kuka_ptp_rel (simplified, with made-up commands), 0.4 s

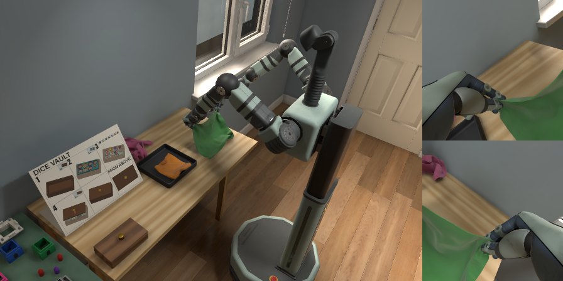R joints 125 23 25 103 7 9 -11, 569 -111 148, -2 36 -93, 100 6 0, 0, tips 12 36 105, 19 42 105, 2 40 106, -10 38 102. L joints 129 8 10 101 -8 8 0, 577 104 150, -2 -34 -94, -100 8 0, 0, tips 12 -40 104, 22 -43 106, 2 -39 105, -8 -36 47. Torso joints 735. Base. Camera -263 1276 1194, 41 -67 -62, -82 -57 8

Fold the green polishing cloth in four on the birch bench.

R: PTP_REL {A1 0.02, A2 0.02, A3 -0.01, A4 -0.05, A5 0.00, A6 -0.07, A7 -0.02}
L: PTP_REL {A1 -0.13, A2 -0.06, A3 0.04, A4 -0.37, A5 0.03, A6 -0.22, A7 0.07}
